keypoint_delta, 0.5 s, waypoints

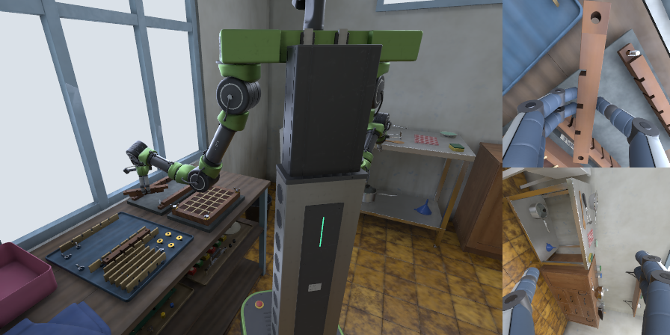R 726 414 1352, 60 28 75, 17 -96 22, 126, tips 0 -75 146, 12 74 147, -12 74 147. L -532 614 1136, 0 100 -2, -34 2 94, 19, tips 0 19 144, 12 -17 147, -12 -17 146. Base. Camera 721, 0 40 92, 100 1 0

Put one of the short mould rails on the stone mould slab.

R500500500i500500500m500500500 L599501689518499486476499513t500489496i500509497m500509497 B500500500
